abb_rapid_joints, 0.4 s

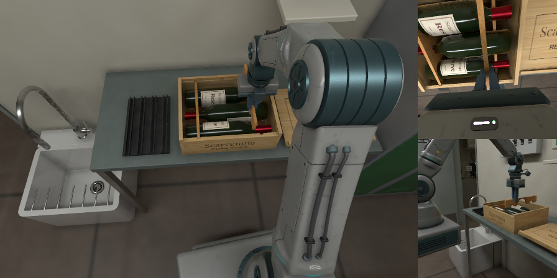R joints 13 28 4 104 -2 47 0, 551 -84 166, 0 0 -100, -13 -99 0, 8. Torso joints 490. Base. Camera 108 137 824, 47 -8 -88, -19 -98 -1
MoveAbsJ [12.6,28.3,3.7,104.1,-2.2,47.5,-0.5], vmax, fine, tool0;
g_MoveTo 7.7;
Set_torso [490.1];
Set_base [0.0,0.0,0.0];

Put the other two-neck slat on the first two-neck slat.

MoveAbsJ [15.7,28.8,3.1,104.1,-2.0,46.9,-4.0], vmax, fine, tool0;
g_MoveTo 0.0;
